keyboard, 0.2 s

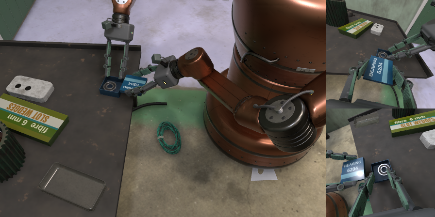R -183 797 795, -15 78 -60, -97 0 24, 43. L -104 787 729, -79 57 21, 25 -1 97, 80. Camera 861, 0 79 61, 100 0 0

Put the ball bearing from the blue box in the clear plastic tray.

R> a1 f4 s14 k2 x21 L> x3
